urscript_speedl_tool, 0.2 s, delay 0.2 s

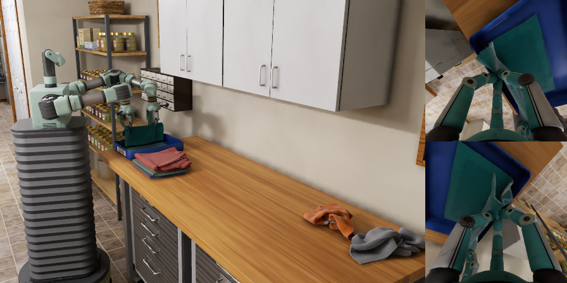R -524 612 2448, 7 99 9, -57 -3 82, 5, tips 0 -9 147, 12 5 146, -6 8 146. L -373 611 2552, 7 99 9, 57 3 -82, 3, tips 0 10 147, -1 -7 144, -10 -2 145. Base. Camera 765, 0 28 96, 100 -1 0

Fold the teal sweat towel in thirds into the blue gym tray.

speedl(in_tool([0.006, -0.068, 0.050, -0.17, 0.04, 0.01]), a=5) # right
rq_move(224) # right
set_thumb([0.000, 0.000, 0.000]) # right
set_index([0.000, 0.000, 0.000]) # right
set_middle([0.000, 0.000, 0.000]) # right
speedl(in_tool([-0.005, 0.071, 0.049, 0.17, -0.04, 0.02]), a=5) # left
rq_move(225) # left
set_thumb([0.000, 0.000, 0.000]) # left
set_index([0.000, 0.000, 0.000]) # left
set_middle([0.000, 0.000, 0.000]) # left
set_base([0.000, 0.000, 0.00])
